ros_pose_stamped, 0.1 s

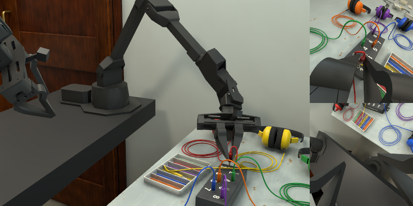R 253 -71 234, 14 56 -81, 70 -64 -32, 66. L 538 195 61, 24 -77 -59, -95 -32 2, 7. Camera 654 -511 416, -38 87 -31, 92 40 0
right_pose: {position: {x: 0.2535, y: -0.0708, z: 0.2335}, orientation: {x: -0.887, y: -0.347, z: -0.176, w: 0.249}}
right_gripper: {position: 0.0660}
left_pose: {position: {x: 0.5378, y: 0.1947, z: 0.0605}, orientation: {x: 0.727, y: -0.519, z: 0.361, w: 0.269}}
left_gripper: {position: 0.0067}

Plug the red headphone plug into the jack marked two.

right_pose: {position: {x: 0.2534, y: -0.0707, z: 0.2336}, orientation: {x: -0.887, y: -0.347, z: -0.176, w: 0.249}}
left_pose: {position: {x: 0.5339, y: 0.1939, z: 0.0657}, orientation: {x: 0.725, y: -0.528, z: 0.346, w: 0.276}}
left_gripper: {position: 0.0000}
